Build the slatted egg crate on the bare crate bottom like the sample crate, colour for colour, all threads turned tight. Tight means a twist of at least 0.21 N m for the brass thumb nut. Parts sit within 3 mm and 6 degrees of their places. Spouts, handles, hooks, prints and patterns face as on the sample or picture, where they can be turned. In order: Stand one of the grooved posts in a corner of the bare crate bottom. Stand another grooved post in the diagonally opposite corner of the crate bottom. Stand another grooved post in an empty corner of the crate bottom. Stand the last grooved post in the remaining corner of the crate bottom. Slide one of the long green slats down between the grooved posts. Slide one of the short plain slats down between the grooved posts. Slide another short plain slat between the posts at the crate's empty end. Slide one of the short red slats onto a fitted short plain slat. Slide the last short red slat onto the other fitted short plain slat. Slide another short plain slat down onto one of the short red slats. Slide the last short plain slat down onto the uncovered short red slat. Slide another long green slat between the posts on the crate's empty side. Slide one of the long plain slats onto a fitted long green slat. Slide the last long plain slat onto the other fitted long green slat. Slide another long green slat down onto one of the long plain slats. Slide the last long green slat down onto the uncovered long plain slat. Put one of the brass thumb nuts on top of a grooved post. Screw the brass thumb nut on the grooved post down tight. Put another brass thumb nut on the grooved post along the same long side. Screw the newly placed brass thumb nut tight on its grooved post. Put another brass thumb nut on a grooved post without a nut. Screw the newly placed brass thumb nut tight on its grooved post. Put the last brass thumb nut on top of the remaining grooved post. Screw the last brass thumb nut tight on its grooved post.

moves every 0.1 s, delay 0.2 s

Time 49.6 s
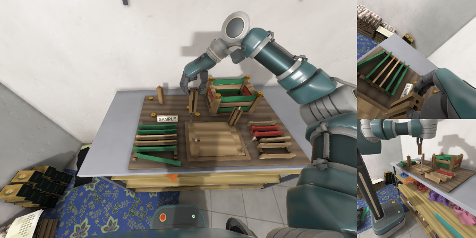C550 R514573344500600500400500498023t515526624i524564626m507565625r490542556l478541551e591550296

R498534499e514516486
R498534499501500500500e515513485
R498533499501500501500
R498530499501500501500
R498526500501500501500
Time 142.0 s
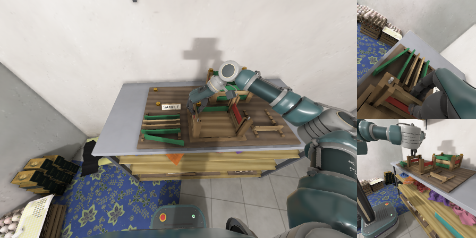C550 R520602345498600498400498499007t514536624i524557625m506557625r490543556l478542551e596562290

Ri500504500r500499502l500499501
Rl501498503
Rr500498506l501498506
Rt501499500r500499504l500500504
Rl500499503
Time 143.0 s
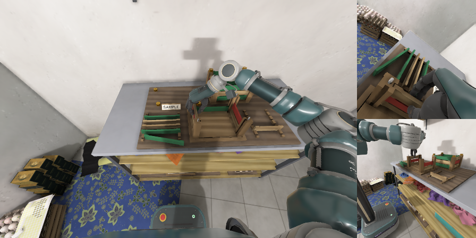C550 R520600345498600497400498499015t515532624i524562625m506562625r490541563l478540558e596560290

R530478497500513500500r500500502l500500501
R542485495500517500500
R548491494500520500500
R549495495501521500500
R549499495500522500500
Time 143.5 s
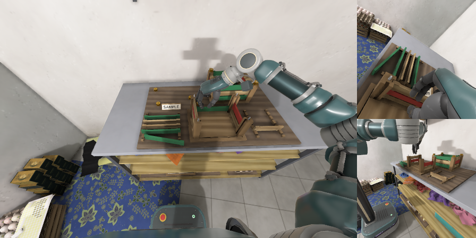C550 R536590344497600498402497522015t515532624i524562625m506562625r490541566l478539559e607555277

R549501495500523499500
R549503495500523499500
R549504494500523500500
R548506494500523500500
R547508495501523499500
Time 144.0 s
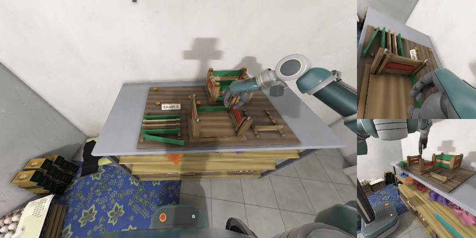C550 R563589342497600501420497560015t515532624i524562625m506562625r490541566l478539560e617553255

R546511495500523499500
R547513495500523499500
R546516495500523499500
R544520495500523499500
R541525495500521499500
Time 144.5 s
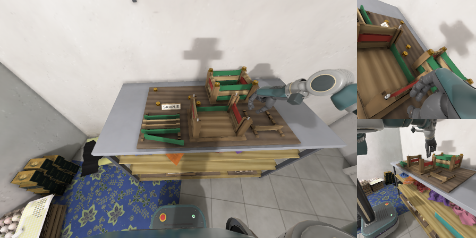C550 R590595340498600503453497588015t515532624i524562625m506562625r490541566l478539560e620549237

R537530495500520499500
R527533496500518500500
R517533497500514500500
R507528498500510499500
R501521499500507499500
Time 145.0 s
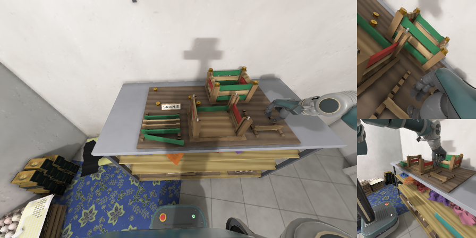C550 R610610338499600504488496599015t515532624i524562625m506562625r490541566l478539560e620547231

R497511499
R496505499500501500500
hold
hold
hold
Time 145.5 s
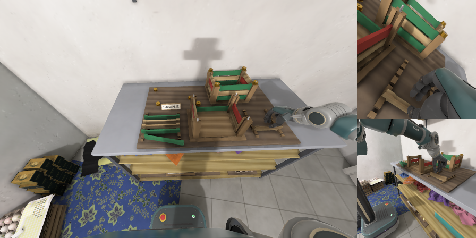C550 R612617338500600504497496600015t515532624i524562625m506562625r490541566l478539560e621547232

hold
R495500499
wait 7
R496500499
R495500499
hold
hold
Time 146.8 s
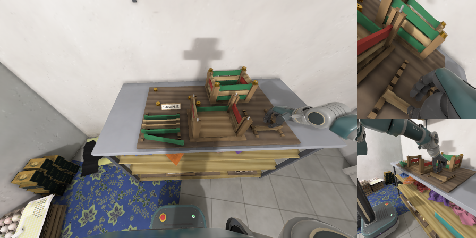C550 R612617338501600504497496600015t515532624i524562625m506562625r490541566l478539560e621547232

hold
R496501499
R495501499
hold
Re499496505
R496501500
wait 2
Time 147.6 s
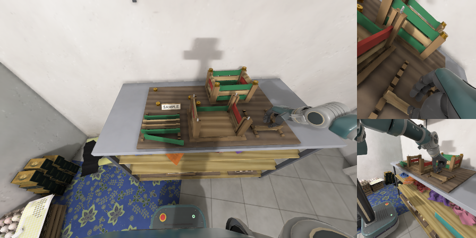C550 R612617338501600504497496600015t515532624i524562625m506562625r490541566l478539560e621547232

R496500499
hold
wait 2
R496500499500499499500
hold
hold
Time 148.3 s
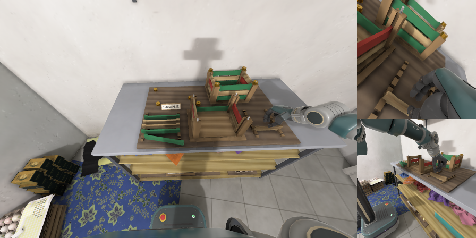C550 R611617338501600504496496600015t515532624i524562625m506562625r490541566l478539560e621547232

R496503498
R497507497499500501500
R498512496499501501500
R498516496
R496517497
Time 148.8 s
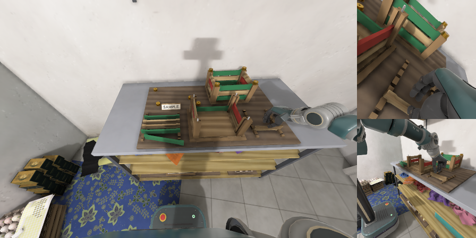C550 R612619338501600504497496600015t515532624i524562625m506562625r490541566l478539560e621547233

R496514498
R495511498
R495507498
R495503499
hold
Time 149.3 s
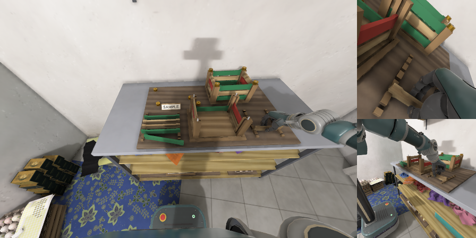C550 R612625337500600504497496600015t515532624i524562625m506562625r490541566l478539560e621548234

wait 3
R496501498
hold
hold
R496501499t500504500i500495500m500495500
R496500499
Rt500504500i500495500m500495500
Rt500504500i500494500m500495500
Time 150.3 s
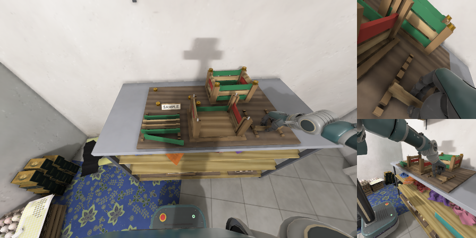C550 R612625337500600504497496600009t515534624i524559626m506558625r490541566l478539560e621548234

Rt500504500i500495500m500495500
Rt500501500i500499500m500499500
Rt500506498i499497498m499497498r500500499l501500499
Rt501512495i498495497m499495496r500500497l501500497
R496500498t501515494i498493497m499493496
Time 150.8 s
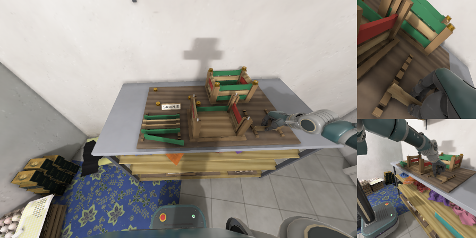C550 R612625337500600504497496600005t515536625i524556626m506556626r490541566l479539559e621548234

R496498498r500500497
R496492499t502513496r500500497l500500498
R496485499500498500500m500493497l501500498
R495474499500492500500r500500497l501500498
R494464499500484500500r500500497l500501498
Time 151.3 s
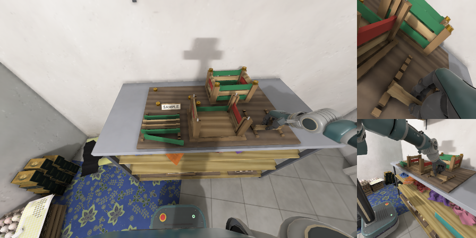C550 R612622337500600504496496600003t515537624i523555625m506555625r490540561l479540556e620547233

R489456501500473500500
R483452504500464500500t501513495r500501497l500500498
R475455506500460501500l500501498
R470460507500459501500
R465466508500459501500
